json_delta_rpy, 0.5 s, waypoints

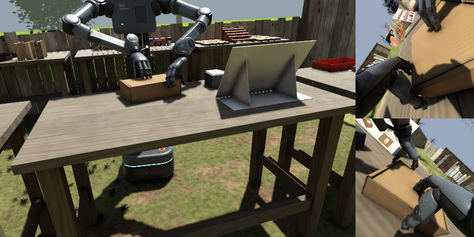R 508 45 939, 15 6 -99, 93 34 16, 86, tips 17 -3 124, 28 97 125, 6 102 124, -17 97 121. L 639 205 915, 27 9 -96, -61 79 -10, 84, tips 17 3 124, 28 -98 125, 6 -97 125, -17 -97 121. Base. Camera 1875 62 1249, -91 10 -39, 13 99 -4

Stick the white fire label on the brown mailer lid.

{"right": {"position": {"x": 25.7, "y": -10.0, "z": 53.6}, "rotation": {"roll": -0.8, "pitch": 4.2, "yaw": 5.4}, "grip": 0.78, "thumb": {"thumb_x": 0.0, "thumb_y": 4.0, "thumb_z": 0.0}, "index": {"index_x": 0.0, "index_y": -5.1, "index_z": 0.0}, "middle": {"middle_x": 0.0, "middle_y": -10.7, "middle_z": 0.8}, "ring": {"ring_x": 0.0, "ring_y": -4.0, "ring_z": 0.0}}, "left": {"position": {"x": -4.0, "y": 12.9, "z": 76.1}, "rotation": {"roll": 0.1, "pitch": 0.9, "yaw": -0.4}, "grip": 0.68, "thumb": {"thumb_x": 0.0, "thumb_y": -10.3, "thumb_z": 0.0}, "index": {"index_x": -1.2, "index_y": 11.8, "index_z": 0.4}, "middle": {"middle_x": 0.0, "middle_y": 11.3, "middle_z": 0.0}, "ring": {"ring_x": 1.0, "ring_y": 11.3, "ring_z": 0.0}}}
